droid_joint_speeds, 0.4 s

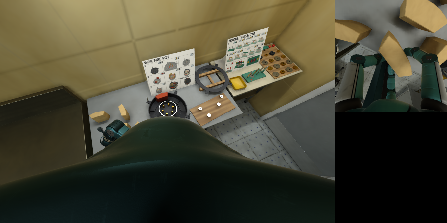R joints -55 -1 108 33 -84 127, 220 303 145, -1 0 -100, 37 -93 -1, 38, tips 0 -20 148, 36 21 153, -18 10 148. Torso joints 840. Base. Camera 90 0 912, 41 -1 -91, -2 -100 0

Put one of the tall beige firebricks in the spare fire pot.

[0.30, 0.06, 0.57, 0.05, -0.59, 0.27, 0.85, 0.000, -0.005, 0.001, 0.005, 0.003, 0.005, -0.005, 0.005, 0.003, 0.000, 0.000, 0.000, 0.000]
